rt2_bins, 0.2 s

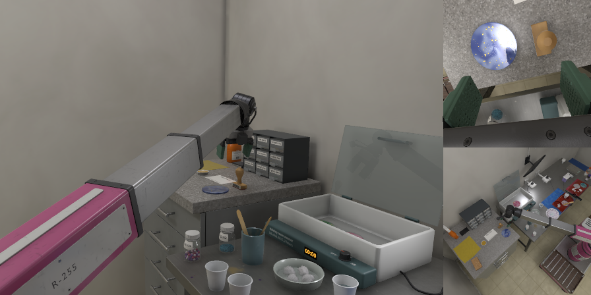R 568 -840 1014, 33 -3 -95, -8 -100 0, 94. Camera -512 -153 1247, 85 -50 -17, -51 -86 1

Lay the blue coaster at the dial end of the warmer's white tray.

0 159 147 120 128 129 132 0
